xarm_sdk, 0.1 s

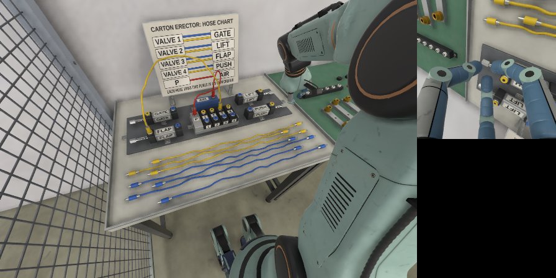R 435 -293 168, 9 -50 -86, 35 82 -44, 15, tips 0 -15 147, 13 8 147, -13 8 147. Base. Head -17 53. Camera 52 188 553, 58 -18 -80, -29 -96 0
arm.set_servo_cartesian([435.0, -293.4, 167.6, -152.6, 14.7, 164.3])
arm.set_gripper_position(90)
arm.move_thumb(0.0, -15.4, 146.7)
arm.move_index(13.5, 7.9, 146.7)
arm.move_middle(-13.1, 8.2, 147.1)
base.move(0.0, 0.0, 0.0)
head.move(-17.0, 52.9)

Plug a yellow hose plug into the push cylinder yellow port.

arm.set_servo_cartesian([420.6, -312.6, 126.8, -142.0, 8.8, 173.6])
arm.set_gripper_position(89)
arm.move_thumb(0.0, -15.3, 146.6)
arm.move_index(13.4, 7.9, 146.7)
arm.move_middle(-13.4, 8.5, 147.0)
base.move(-0.1, 0.0, 0.0)
